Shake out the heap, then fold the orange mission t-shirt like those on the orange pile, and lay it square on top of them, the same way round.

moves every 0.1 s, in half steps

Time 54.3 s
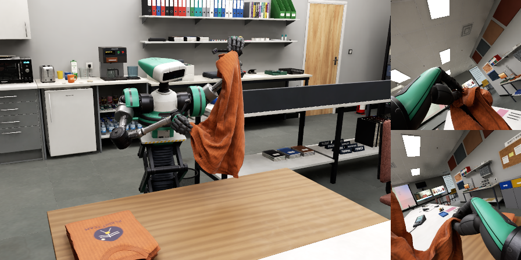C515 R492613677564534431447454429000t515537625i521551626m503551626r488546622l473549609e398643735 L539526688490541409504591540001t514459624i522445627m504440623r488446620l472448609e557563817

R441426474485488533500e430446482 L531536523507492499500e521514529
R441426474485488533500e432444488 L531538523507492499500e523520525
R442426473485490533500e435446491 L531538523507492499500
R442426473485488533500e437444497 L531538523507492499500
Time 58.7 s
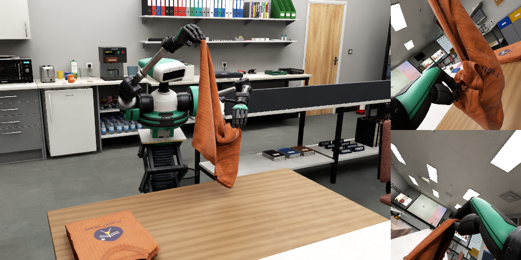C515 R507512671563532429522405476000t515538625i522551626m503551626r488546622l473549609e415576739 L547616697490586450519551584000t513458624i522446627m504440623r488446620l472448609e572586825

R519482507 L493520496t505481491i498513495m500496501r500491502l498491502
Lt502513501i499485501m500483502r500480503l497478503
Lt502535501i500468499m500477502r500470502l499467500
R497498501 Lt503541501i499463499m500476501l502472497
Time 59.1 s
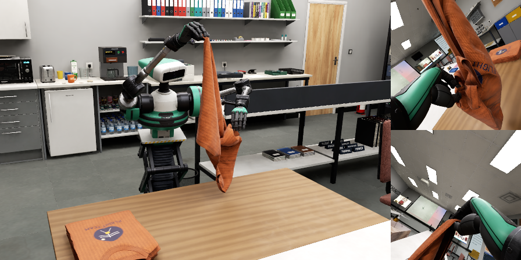C515 R510510672564531429521405477000t515538625i522551626m503551626r488546622l473549609e418574741 L546619697489586451520550584027t514470625i522432628m504424625r488426623l469425612e572587824

L499498502t501528499i499478498r500487500
Lt500511499r500491499l502492497
hold
hold
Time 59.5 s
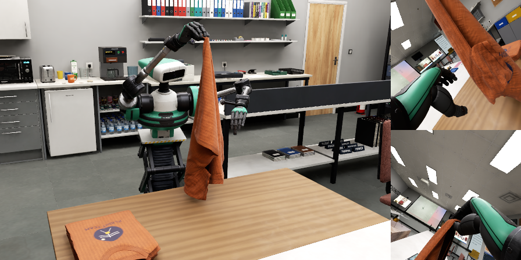C515 R510510672564530429520405477000t515538625i522551626m503551626r488546622l473549609e418574741 L546619697489586451520550584073t515498624i521410626m504410626r488409622l473410609e572587824

Lr500499500
Lt500499500
hold
hold
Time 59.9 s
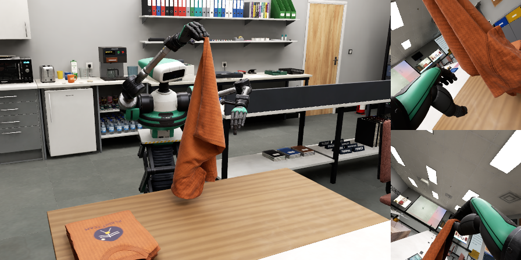C515 R510510672564530429520405477000t515538625i522551626m503551626r488546622l473549609e418574741 L546619697489586451520550584073t515497625i521410626m504409626r488408622l473410609e572587824

hold
hold
hold
hold
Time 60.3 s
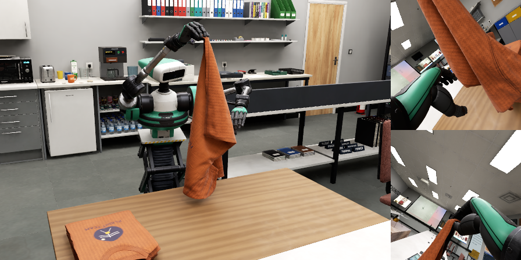C515 R510510672564530429520405477000t515538625i522551626m503551626r488546622l473549609e418574741 L546619697489586451520550584072t515497625i521410626m504409626r488408622l473410609e572587824

hold
hold
hold
hold
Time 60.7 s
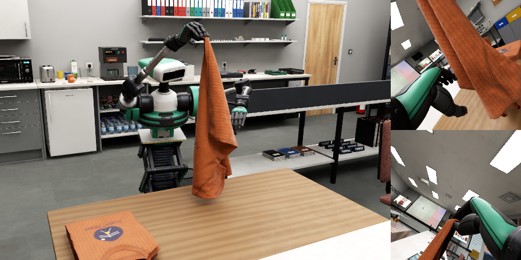C515 R510510672564530429520405477000t515538625i522551626m503551626r488546622l473549609e418574741 L546619697489586451520550584072t515497625i521410626m504409626r488408622l473410609e572587824

hold
hold
hold
hold
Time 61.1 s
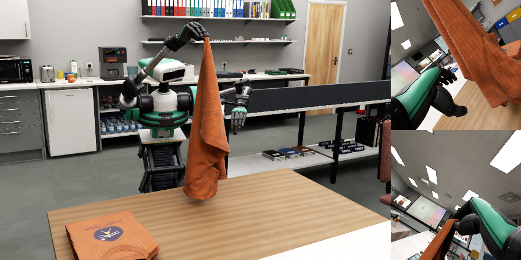C515 R510510672564530429520405477000t515538625i522551626m503551626r488546622l473549609e418574741 L546619697489586451520550584072t515497625i521410626m504409626r488408622l473410609e572587824

hold
hold
hold
hold
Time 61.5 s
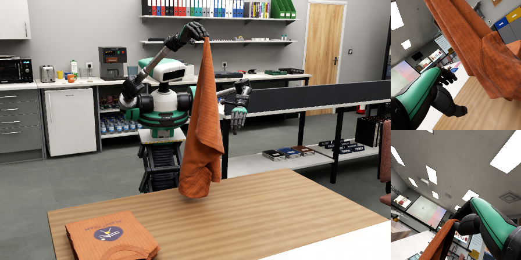C515 R510510672564530429520405477000t515538625i522551626m503551626r488546622l473549609e418574741 L546619697489586451520550584072t515497625i521410626m504409626r488408622l473410609e572587824

hold
hold
hold
hold
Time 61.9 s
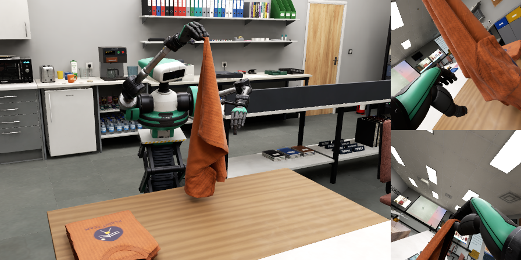C515 R510510672564530429520405477000t515538625i522551626m503551626r488546622l473549609e418574741 L546619697489586451520550584072t515497625i521410626m504409626r488408622l473410609e572587824

hold
hold
hold
hold
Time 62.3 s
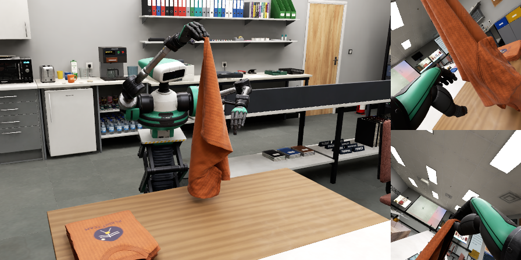C515 R510510672564530429520405477000t515538625i522551626m503551626r488546622l473549609e418574741 L546619697489586451520550584072t515497625i521410626m504409626r488408622l473410609e572587824

hold
hold
hold
hold
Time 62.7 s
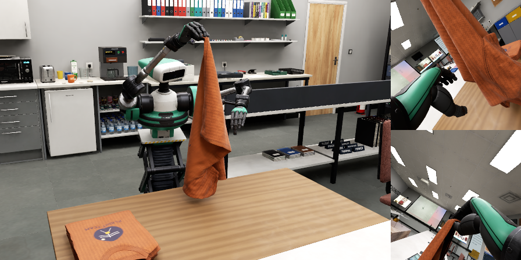C515 R510510672564530429520405477000t515538625i522551626m503551626r488546622l473549609e418574741 L546619697489586451520550584072t515497625i521410626m504409626r488408622l473410609e572587824

hold
hold
hold
hold
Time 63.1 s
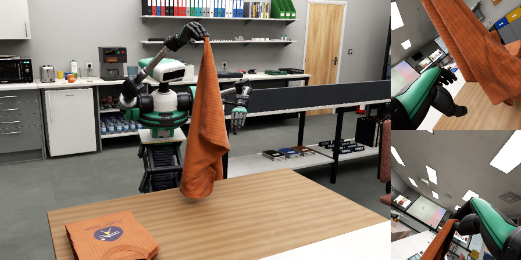C515 R510510672564530429520405477000t515538625i522551626m503551626r488546622l473549609e418574741 L546619697489586451520550584072t515497625i521410626m504409626r488408622l473410609e572587824

hold
hold
hold
hold
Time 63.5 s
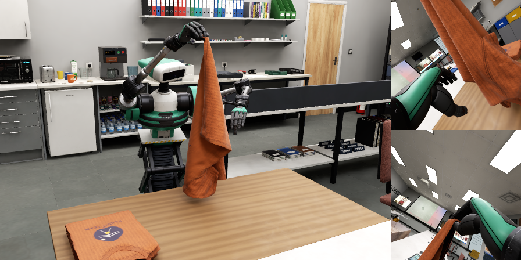C515 R510510672564530429520405477000t515538625i522551626m503551626r488546622l473549609e418574741 L546619697489586451520550584072t515497625i521410626m504409626r488408622l473410609e572587824

hold
hold
hold
hold
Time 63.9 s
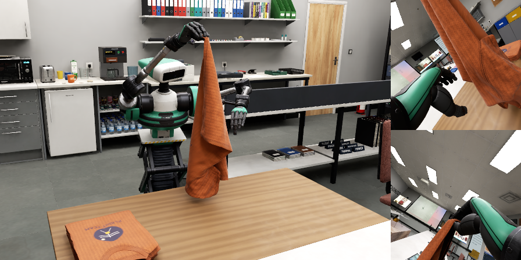C515 R510510672564530429520405477000t515538625i522551626m503551626r488546622l473549609e418574741 L546619697489586451520550584072t515497625i521410626m504409626r488408622l473410609e572587824

hold
hold
hold
hold
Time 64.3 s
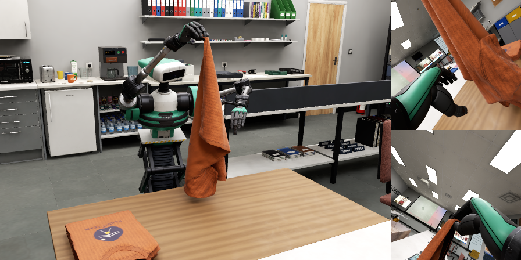C515 R510510672564530429520405477000t515538625i522551626m503551626r488546622l473549609e418574741 L546619697489586451520550584072t515497625i521410626m504409626r488408622l473410609e572587824

hold
hold
hold
hold
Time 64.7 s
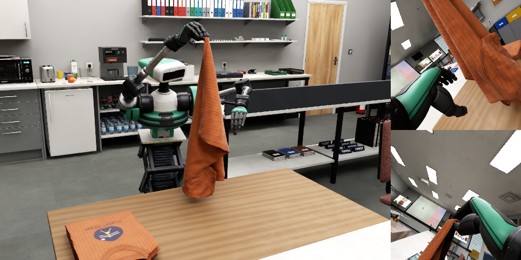C515 R510510672564530429520405477000t515538625i522551626m503551626r488546622l473549609e418574741 L546619697489586451520550584072t515497625i521410626m504409626r488408622l473410609e572587824

hold
hold
hold
hold
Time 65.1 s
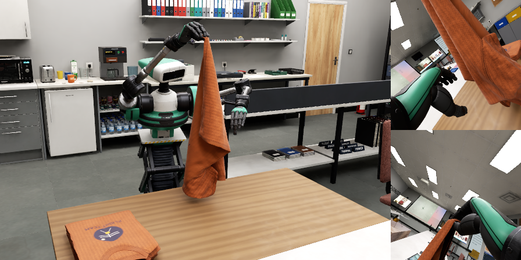C515 R510510672564530429520405477000t515538625i522551626m503551626r488546622l473549609e418574741 L546619697489586451520550584072t515497625i521410626m504409626r488408622l473410609e572587824

hold
hold
hold
hold
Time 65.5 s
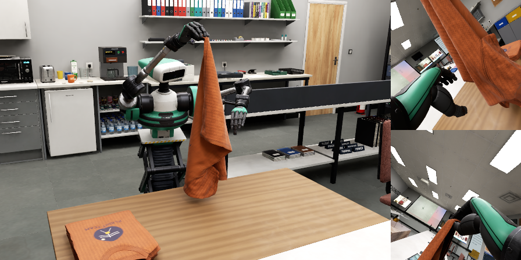C515 R510510672564530429520405477000t515538625i522551626m503551626r488546622l473549609e418574741 L546619697489586451520550584072t515497625i521410626m504409626r488408622l473410609e572587824

hold
hold
hold
L517512515497492510500
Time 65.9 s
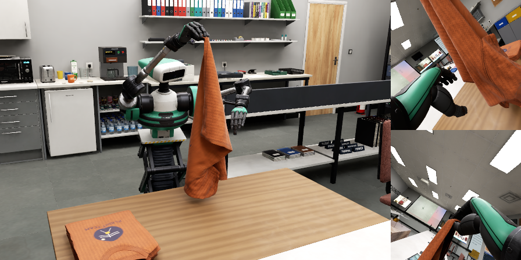C515 R510510672564530429520405477000t515538625i522551626m503551626r488546622l473549609e418574741 L546619697489586451519551584072t515497625i521410626m504409626r488408622l473410609e572587824

L532524530494486520500
L541530539493482528500
L540528541491482527500
L539530538491482527500
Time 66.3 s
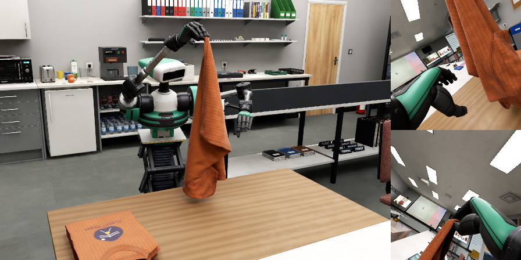C515 R510510672564530429521405477000t515538625i522551626m503551626r488546622l473549609e418574741 L554624704480580444499557582072t515497625i521410626m504409626r488408622l473410609e575593833

L537532537491482527500
L537532537493482528500
L536532539493482528500
L539532538493482528500
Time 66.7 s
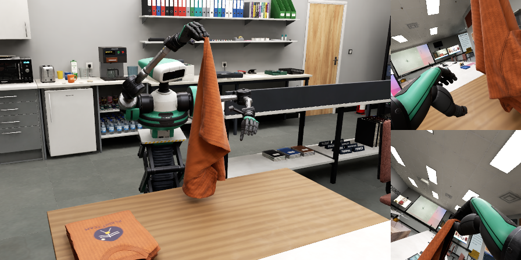C515 R510510672564530429520405477000t515538625i522551626m503551626r488546622l473549609e418574741 L562630712473572436478560577072t515497625i521410626m504409626r488408622l473410609e576605844

L539530538491482527500
L537530537492482525500
L536528534493482523500e484562539
L524518524496488516500e490526524
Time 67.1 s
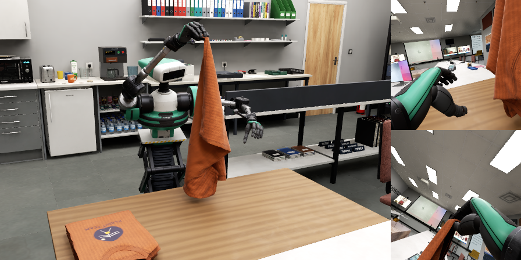C515 R510510672564530429520405477000t515538625i522551626m503551626r488546622l473549609e418574741 L570636718469563429458558570072t515497625i521410626m504409626r488408622l473410609e573620853

Le498494508
L499500502e503480504
L500500500e504480497
Le503482499
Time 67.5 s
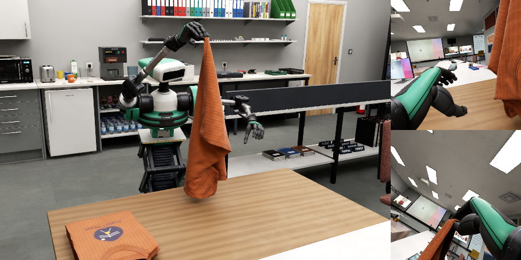C515 R510510672564530429520405477000t515538625i522551626m503551626r488546622l473549609e418574741 L570636719469563429457558570072t515497625i521410626m504409626r488408622l473410609e573618855

hold
Le503488499
Le503488499
L500498500e503488499
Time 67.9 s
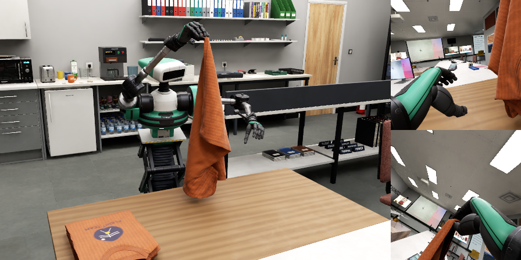C515 R510510672564530429520405477000t515538625i522551626m503551626r488546622l473549609e418574741 L570636719469563429457557570072t515497625i521410626m504409626r488408622l473410609e573615854

L497502501499496502500t500503500i500497500m500497500r500498500l499495498e500498504
L488508501495494506500e495514504
L479510502491492509500t500502500e495530506
L475506501488492510500e493542505
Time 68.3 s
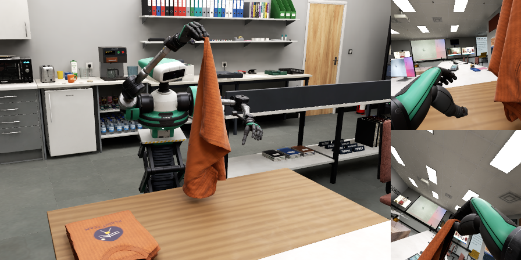C515 R510510672564531429521405477000t515538625i522551626m503551626r488546622l473549609e418574741 L567638719469559425452558566078t515500625i521407626m504407626r488407622l473408608e573618855

L472510501487492511500e491548504
L462516500483488516500e484572505
L452524502478484520500e470602505
L444524500476484524500
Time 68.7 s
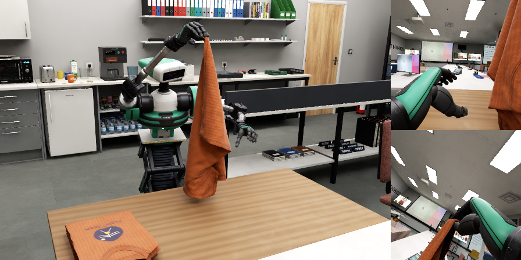C515 R510510672564531429521405477000t515538625i522551626m503551626r488546622l473549609e418574741 L560641719471546416439559553078t515500625i521407626m504407626r488407622l473408608e570632856

L442524499476484524500
L442526499477484522500
L442524499477484522500
L444524500477484522500e383622487
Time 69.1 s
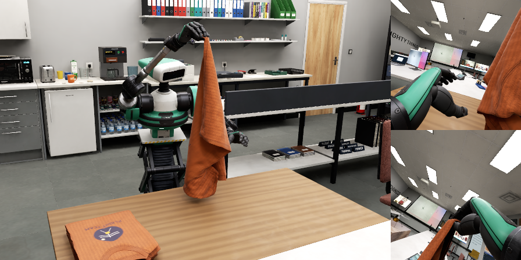C515 R510510672564531429521405477000t515538625i522551626m503551626r488546622l473549609e418574741 L549645718475527407425556536078t515500625i521407626m504407626r488407622l473408608e554659855

L444524500476484524500e362612485
L444526500476482524500e343598482
L444524500476482524500e335576480
L444524500477482522500e341550481
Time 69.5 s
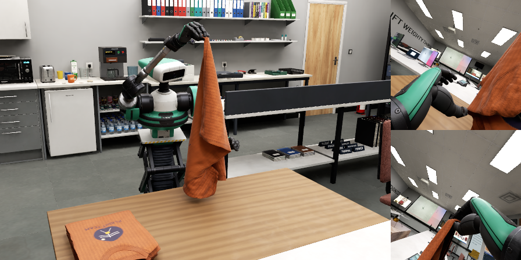C515 R510510672564531429521405477000t515538625i522551626m503551626r488546622l473549609e418574741 L539649718484508402413547518078t515500625i521407626m504407626r488407622l473408608e525679851

L446524499479482523500e365528482
L445524498479484523500e412514484
L446522499477484522500e461506484
L449518499477484519500e500504482
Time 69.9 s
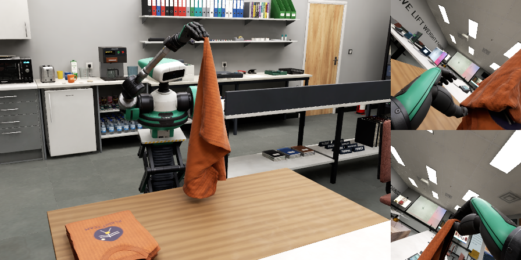C515 R510510672564531429520405477000t515538625i522551626m503551626r488546622l473549609e418574741 L528654718496491400406533501078t515500625i521407626m504407626r488407622l473408608e505682848

L454510499477488518500e584498467
L470512501487492511500e618490464
L494512504e583488478
Le528494494
